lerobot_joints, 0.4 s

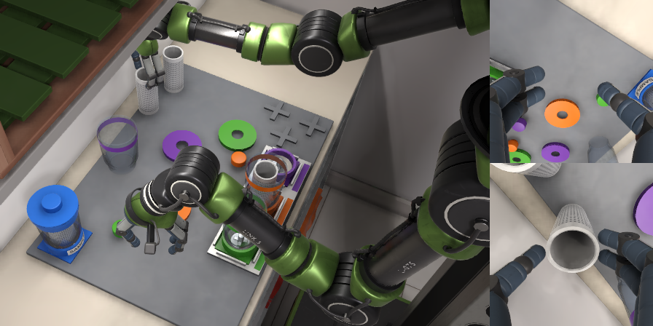R joints -10 48 43 -28 -62 -133, 783 -145 938, 0 -1 -100, -86 50 0, 54, tips 0 -36 146, 12 35 147, -12 35 147. L joints 3 5 120 -13 -86 -164, 520 270 979, 0 0 -100, 92 39 0, 54, tips 0 36 145, 12 -35 147, -12 -35 147. Torso joints 671. Base. Camera 233 692 1918, 18 -57 -80, -91 -41 9
{"right_j1.pos": -10.0, "right_j2.pos": 48.2, "right_j3.pos": 43.3, "right_j4.pos": -28.4, "right_j5.pos": -61.8, "right_j6.pos": -132.9, "right_grip.pos": 42, "right_thumb_x.pos": 0.0, "right_thumb_y.pos": -35.7, "right_thumb_z.pos": 145.6, "right_index_x.pos": 11.5, "right_index_y.pos": 34.9, "right_index_z.pos": 146.7, "right_middle_x.pos": -11.5, "right_middle_y.pos": 35.1, "right_middle_z.pos": 146.7, "left_j1.pos": 3.3, "left_j2.pos": 4.7, "left_j3.pos": 119.6, "left_j4.pos": -12.7, "left_j5.pos": -86.1, "left_j6.pos": -163.5, "left_grip.pos": 42, "left_thumb_x.pos": 0.0, "left_thumb_y.pos": 36.0, "left_thumb_z.pos": 145.2, "left_index_x.pos": 11.5, "left_index_y.pos": -34.7, "left_index_z.pos": 146.7, "left_middle_x.pos": -11.5, "left_middle_y.pos": -34.6, "left_middle_z.pos": 146.7, "t1.pos": 671.3, "forward.pos": 0.0, "left.pos": 0.0, "turn_left.pos": 0.0}

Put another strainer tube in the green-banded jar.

{"right_j1.pos": -10.0, "right_j2.pos": 48.2, "right_j3.pos": 43.3, "right_j4.pos": -28.4, "right_j5.pos": -61.8, "right_j6.pos": -132.9, "right_grip.pos": 25, "right_thumb_x.pos": 0.0, "right_thumb_y.pos": -33.3, "right_thumb_z.pos": 145.7, "right_index_x.pos": 11.5, "right_index_y.pos": 32.1, "right_index_z.pos": 145.9, "right_middle_x.pos": -11.5, "right_middle_y.pos": 26.3, "right_middle_z.pos": 146.7, "left_j1.pos": 3.3, "left_j2.pos": 4.7, "left_j3.pos": 119.6, "left_j4.pos": -12.7, "left_j5.pos": -86.1, "left_j6.pos": -163.5, "left_grip.pos": 43, "left_thumb_x.pos": 0.0, "left_thumb_y.pos": 36.2, "left_thumb_z.pos": 145.1, "left_index_x.pos": 11.5, "left_index_y.pos": -34.6, "left_index_z.pos": 146.8, "left_middle_x.pos": -11.5, "left_middle_y.pos": -34.9, "left_middle_z.pos": 146.5, "t1.pos": 671.3, "forward.pos": 0.0, "left.pos": -0.1, "turn_left.pos": 0.0}
